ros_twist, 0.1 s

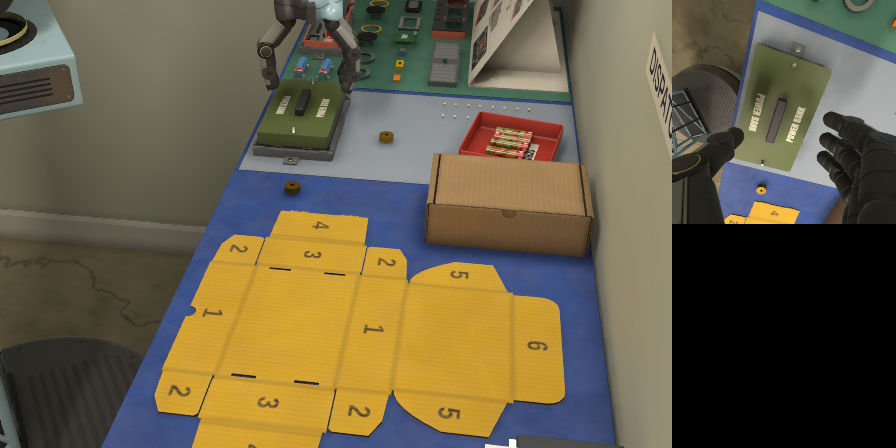R 575 -5 926, 1 0 -100, 95 -32 1, 102, tips 0 -66 176, 30 60 178, 0 59 178, -30 60 178. Base. Camera 18 -1348 1610, 34 75 -57, 91 -41 0

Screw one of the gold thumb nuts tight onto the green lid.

twist: {linear: {x: 0.041, y: -0.044, z: -0.001}, angular: {x: 0.00, y: 0.00, z: 0.94}}
gripper: {position: 0.086}
thumb: {thumb_x: 0.000, thumb_y: 0.023, thumb_z: 0.000}
index: {index_x: 0.000, index_y: -0.037, index_z: 0.000}
middle: {middle_x: 0.000, middle_y: -0.040, middle_z: 0.000}
ring: {ring_x: 0.000, ring_y: -0.033, ring_z: 0.000}
cmd_vel: {linear: {x: 0.000, y: 0.000}, angular: {z: 0.00}}
